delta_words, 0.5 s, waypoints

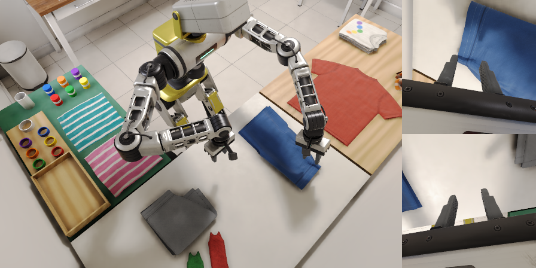R 39 929 459, 0 100 -1, -74 0 -67, 44. L 404 968 456, 21 95 -23, -72 31 62, 41. Base. Camera 1061, -3 86 51, 100 3 0

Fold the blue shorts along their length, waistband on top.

R right 0 L left 2 near 3 tipaway 2 cw 6 tipright 2 open 3 B500500500
